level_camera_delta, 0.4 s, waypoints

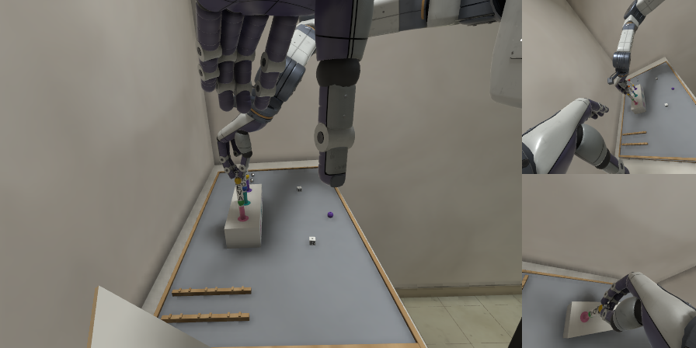R -65 219 536, 0 100 -1, -86 1 51, 1, tips 16 38 124, 24 57 126, 6 52 124, -10 43 56, -22 42 51. L 16 45 198, -11 97 23, 39 26 -88, 96, tips 15 12 123, 21 -106 124, 4 -106 125, -13 -107 122, -28 -104 102. Base. Camera 408, -3 39 92, 100 7 0

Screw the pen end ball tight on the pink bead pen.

R499500499501601498499t502513496i498490497m500497498r500500500l501500500 L500500500500500500500 B500500500
